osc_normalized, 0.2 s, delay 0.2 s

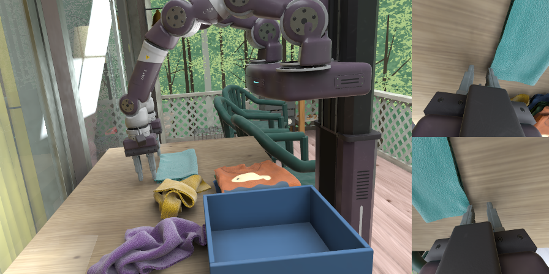R 496 -180 25, -6 0 -100, 100 0 -6, 30. L 495 50 25, -6 1 -100, -100 0 6, 30. Base. Camera 358 971 373, -5 -96 -26, -99 8 -8

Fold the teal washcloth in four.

[-0.005, -0.001, 0.008, 0.000, 0.002, -0.014, 0.35, 0.001, 0.003, 0.009, 0.000, 0.002, 0.014, 0.36, 0.000, 0.000, 0.000]
